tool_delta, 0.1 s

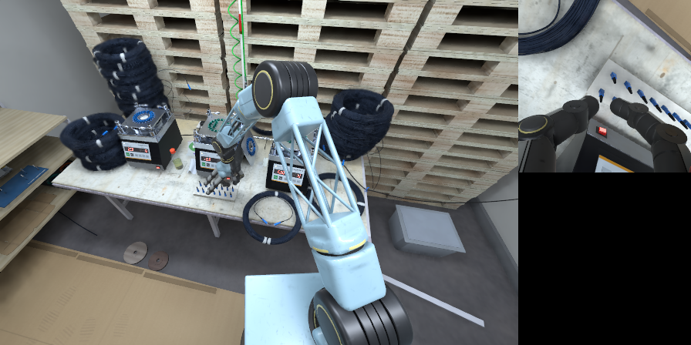R -145 866 667, 0 100 0, -94 0 -34, 13, tips 0 -19 176, 30 125 157, 0 17 178, -30 125 157. Base. Head -2 50. Camera 989, 0 76 65, 100 0 0

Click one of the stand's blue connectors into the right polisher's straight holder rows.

R503502505500500500501t500500500i500500500m500500500r500500500 B500500500
